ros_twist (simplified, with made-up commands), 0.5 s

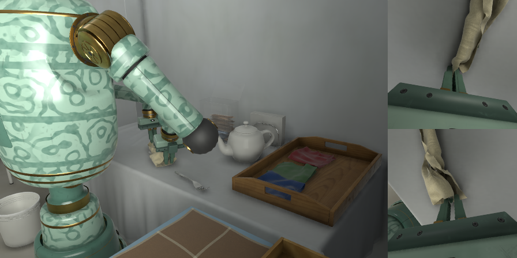R 372 -52 19, 16 34 -93, 90 -44 -1, 10. L 462 146 17, -2 -5 -100, -92 40 -1, 4. Base. Camera -332 -884 495, 68 66 -31, 69 -72 -5

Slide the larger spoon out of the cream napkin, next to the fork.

right_twist: {linear: {x: -0.005, y: -0.009, z: 0.001}, angular: {x: 0.00, y: 0.00, z: 0.00}}
right_gripper: {position: 0.009}
left_twist: {linear: {x: 0.000, y: 0.000, z: 0.000}, angular: {x: 0.00, y: 0.00, z: 0.00}}
left_gripper: {position: 0.004}
cmd_vel: {linear: {x: 0.000, y: 0.000}, angular: {z: 0.000}}
